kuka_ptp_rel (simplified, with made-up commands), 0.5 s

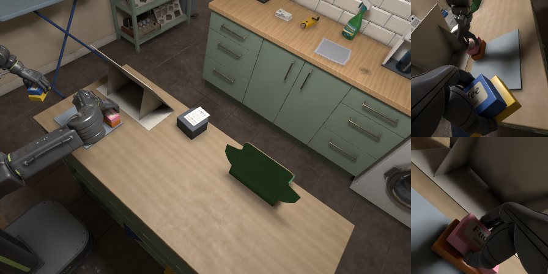R joints 98 16 -121 88 56 -56 91, 617 -47 903, 0 -1 -100, 100 -2 0, 46, tips 13 14 104, 17 74 107, 4 71 106, -11 71 102, -23 74 92. L joints 112 77 -121 121 100 -42 -18, 462 231 976, 0 0 -100, -58 82 0, 50, tips 13 -7 105, 18 -70 105, 4 -70 106, -10 -71 102, -23 -66 92. Torso joints 729. Base. Camera 168 -845 1918, 52 28 -81, 60 -79 12

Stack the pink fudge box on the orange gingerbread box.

R: PTP_REL {A1 -0.19, A2 -0.14, A3 0.02, A4 -0.29, A5 -0.04, A6 0.06, A7 -0.07}
R: GRIP(32.2)
R: SET_thumb({thumb_x 1.4, thumb_y -13.7, thumb_z 2.9})
R: SET_middle({middle_x -0.7, middle_y 12.3, middle_z 2.4})
R: SET_ring({ring_x -0.4, ring_y 1.9, ring_z 0.1})
L: PTP_REL {A1 -0.04, A2 -0.04, A3 0.01, A4 -0.10, A5 0.09, A6 0.01, A7 -0.10}
L: GRIP(35.1)
